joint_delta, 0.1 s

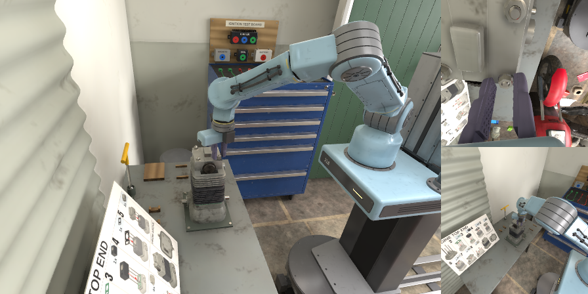R joints -33 56 -58 99 -106 -69 43, 593 -20 253, 0 0 -100, -93 -36 0, 21. Torso joints 574. Camera 746 663 691, -18 -84 -51, -98 18 5

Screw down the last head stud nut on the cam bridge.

R517488525495472519252500
